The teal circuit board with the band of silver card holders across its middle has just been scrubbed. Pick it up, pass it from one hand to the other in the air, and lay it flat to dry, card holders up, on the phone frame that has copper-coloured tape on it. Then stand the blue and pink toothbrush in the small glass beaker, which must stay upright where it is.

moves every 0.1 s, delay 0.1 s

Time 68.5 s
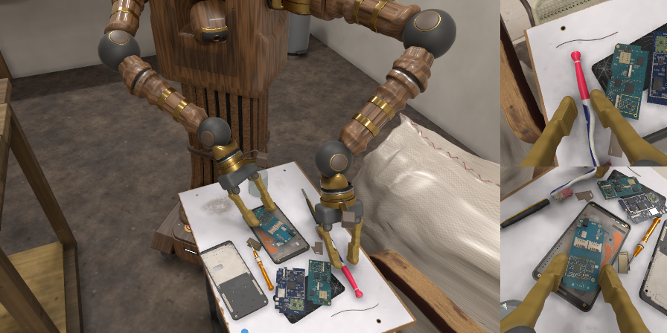C540 R508661398549576456433500425043e427588465 L549663366514586451404500471019e588567434

hold
hold
hold
R500498504500500500511 L501499501500500500480
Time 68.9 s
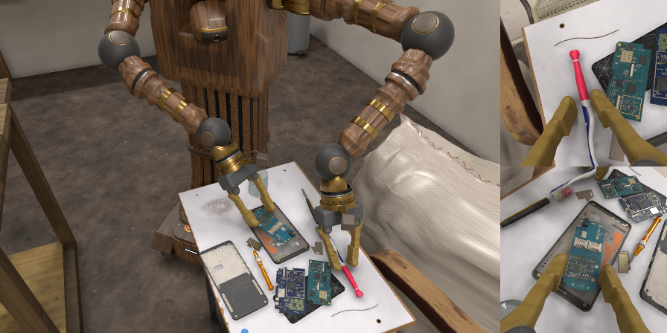C540 R508662398549576456433500425043e427588465 L549664366514586451404500471019e587568433

hold
hold
hold
L500499502
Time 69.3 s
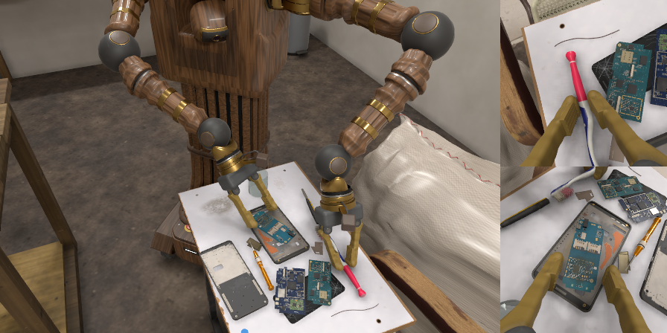C540 R508662398549575456433500425054e427588465 L549664366514586451404500471012e587568433

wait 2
R499495505 L501496502
R499491505500500500506 L500491502500499501500
R497481506 L499484504501497503500
R494472508500500500507 L495478508501495505500
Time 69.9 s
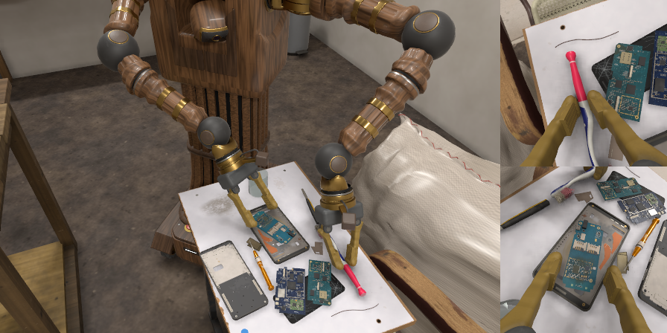C540 R508660398549575456433500425060e427588465 L549663366514586451404499471012e588567434

R485464512501500501500 L490473514502492509500
R475462518501500501504 L485471520502489512500
R461465524501500502500 L479472526503487515500
R450470530501500502504 L475474530503485517500
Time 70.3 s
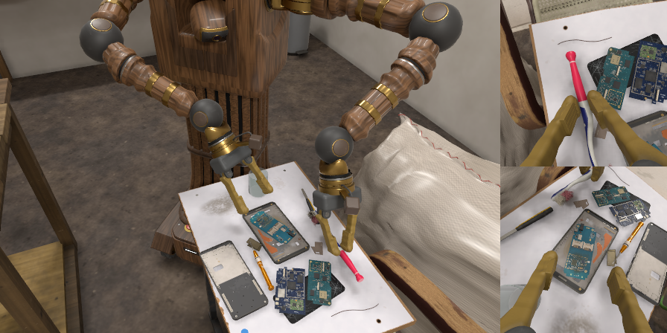C540 R501648402549576457433500426068e415578464 L545653371508589455409488460012e593564438

R443474535502500502500 L472476533503484518500
R439477538502500502504 L471476534503484519500
R438478539502500502500 L471476534503484519500
R437479539502500503503e439478526 L471477534504483519500
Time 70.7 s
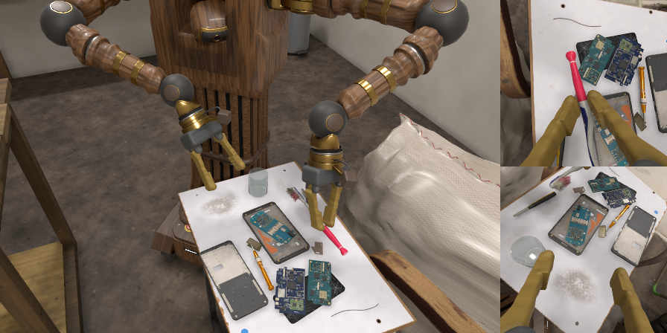C540 R483640412547577457433500426076e394571469 L536646382498591458422473444012e597564443

R438479539503500503500e442476530 L472478533505483518500
R438479539503499503500e445477533 L472479533506483517500
R443481536503499503500 L473482532509484516500
R450484533 L474485532511484515500
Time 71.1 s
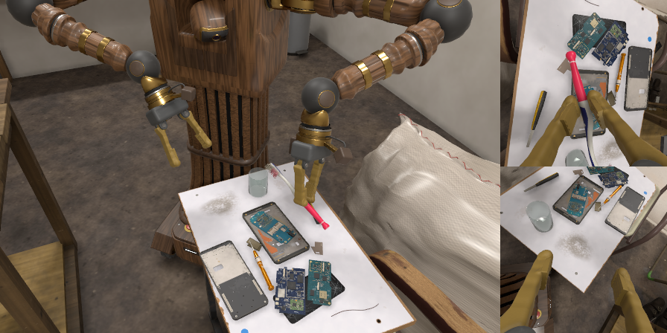C540 R463633424545579459433499426079e375563480 L527639392488592463440463429012e599563445

R462488526 L475488531514485514500
R473491519502500501500 L476489530516485513500
R485495512 L476490530517486512500
L477490529517486512500e488499486
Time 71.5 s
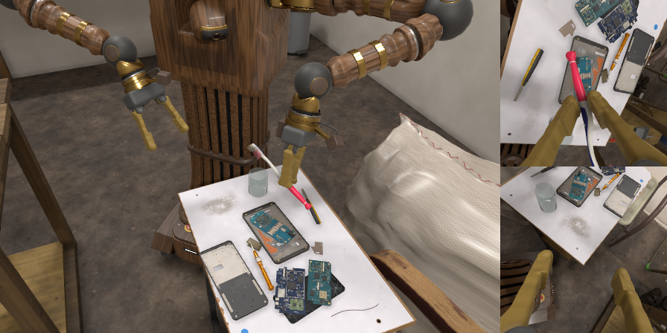C540 R453629430544580460433500426079e368559487 L520636400480594473456467416012e599562445

L476490530517486512500e489500487
R500501503 L476491530517485512500
L476490530517485512500
L476491529517486511500
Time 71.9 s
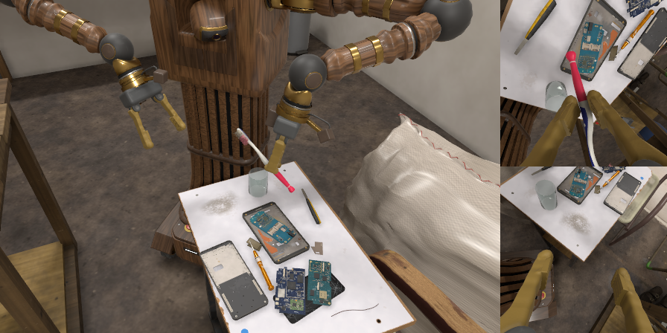C540 R452629431544581461433500426079e366558489 L512633410471595487475480405012e598562444

L478491528516487511500
L481492525515488509500
L485493519511491508500
L490495513508494505500
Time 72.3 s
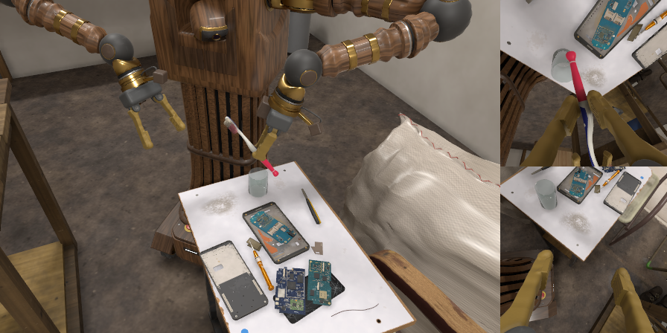C540 R452629431544581461433500426079e366558489 L504630419461592500492496400012e597562443

L494497508504497503500
L498498505502498502500
L500499503501499501500
hold
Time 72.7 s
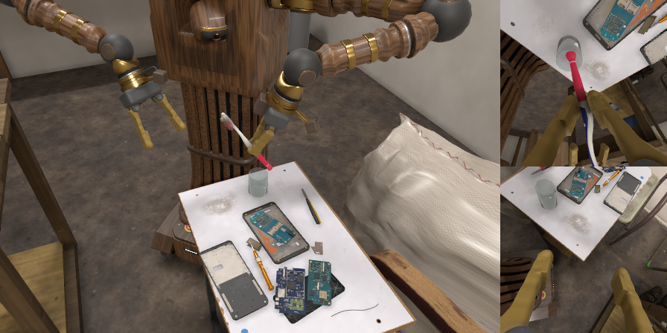C540 R452629431544581461433500426079e366558489 L503629420458591502495500400012e597562443

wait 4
R502500503
hold
hold
hold
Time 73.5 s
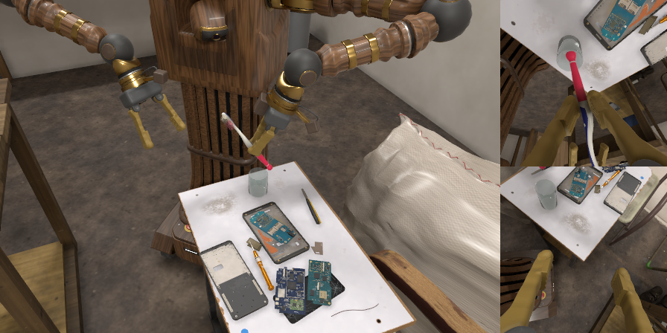C540 R452629431544581461433500426079e366558489 L503629420458591502495500400012e598562443

hold
L498501503500500501500
L495503505500500503500
L492508507500500506500
L491512508500500508500
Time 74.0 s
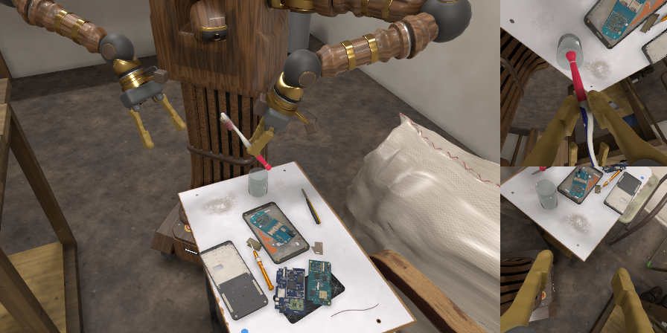C540 R452629431544581461433500426079e366558489 L502630421457590502495500400012e597562443

L494518508500500509500
L498522506500499508500
L502525504500499508500
L504526503500500507500
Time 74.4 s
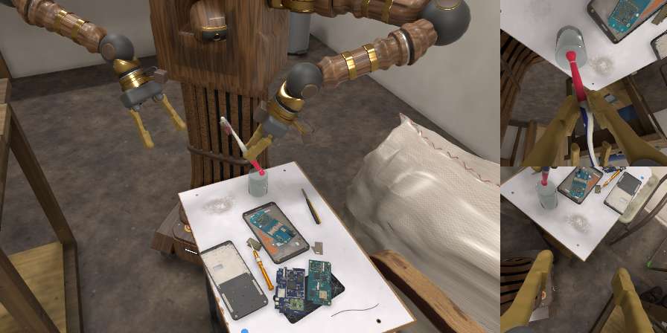C540 R452629431544581461433500426079e366558489 L500637423448585503495500400012e599565444

L505525502500500506500
L505521502
L504517501500500503500
L503513501
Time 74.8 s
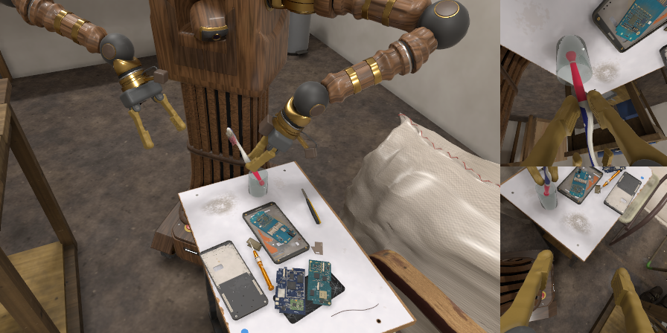C540 R452629431544581461433500426079e366558489 L501644423443582503495500400012e599567445

L502510502
L502507502499500501511
hold
hold
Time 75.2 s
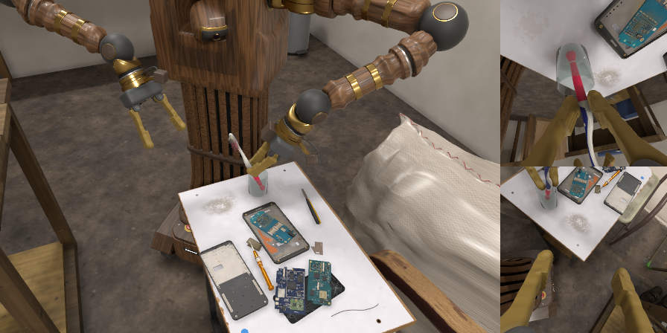C540 R452629431544581461433500426079e366558489 L502647423442581503495500400023e599567445

hold
hold
hold
hold
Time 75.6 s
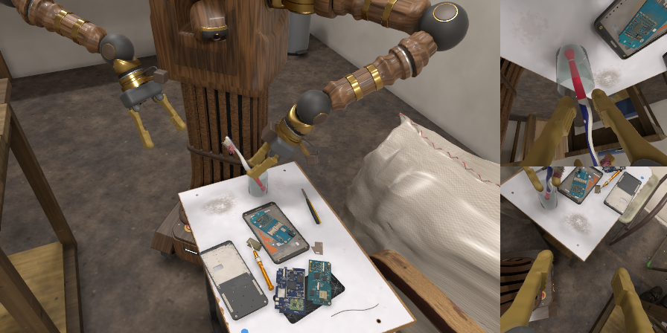C540 R452629431544581461433500426079e366558489 L502647423442581502495499400023e599568445

hold
L502497502500500500510
L505494502500500500533
L511485501
L517476501500500500536
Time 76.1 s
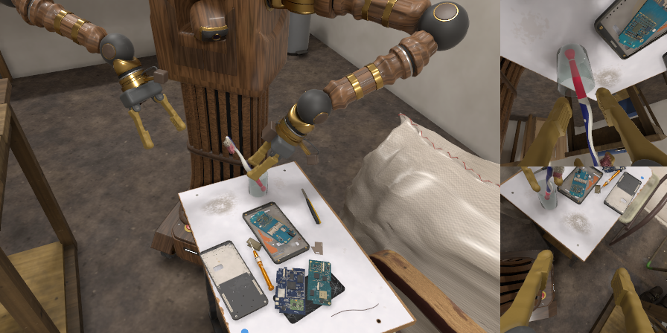C540 R452629431544581461433500426079e366558489 L503646423442581502495500400054e601567447

L525464501
L532456502
L534452501
L533454502
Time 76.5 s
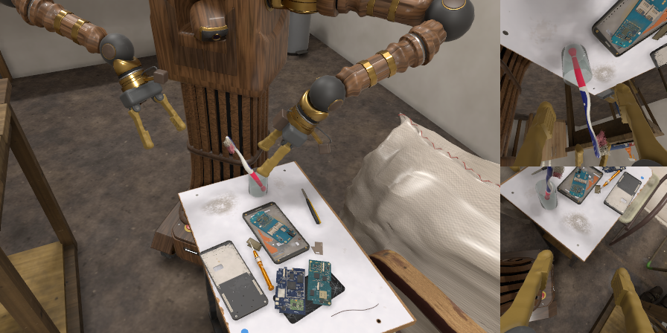C540 R452629431544581461433500426079e366558489 L511635422442581502496499400080e609566460

L526463501
L519473501
L511484501
hold
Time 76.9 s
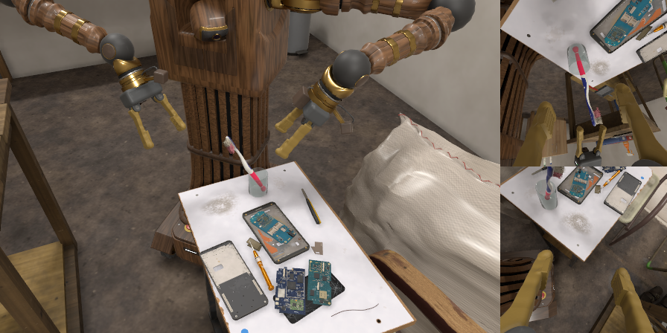C540 R452629431544581461433500426079e366558489 L519624422442581502495499400080e612567469

hold
hold
hold
hold
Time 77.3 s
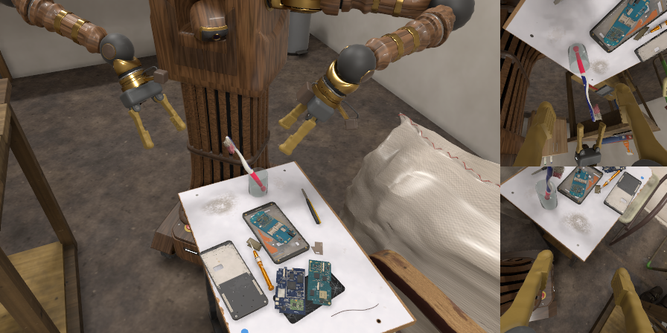C540 R452629431544581461433500426079e366558489 L519623422442581502495500400080e613567469

hold
hold
hold
hold
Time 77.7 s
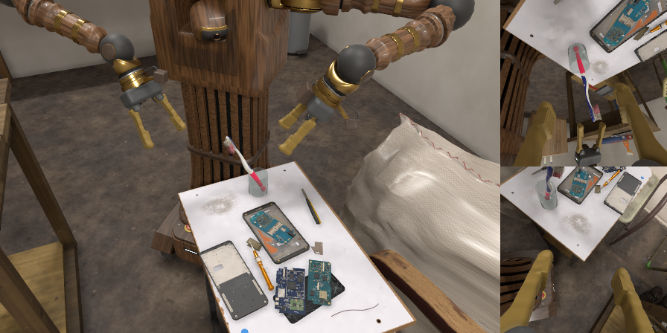C540 R452629431544581461433500426079e366558489 L519623422442581502495500400080e613567469

hold
hold
hold
hold
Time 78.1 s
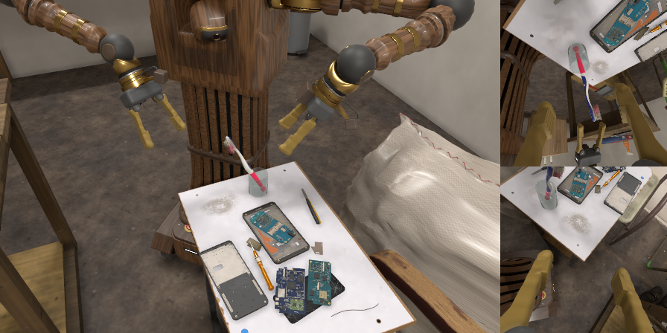C540 R452629431544581461433500426079e366558489 L519623422442581502495500400080e613567469

done
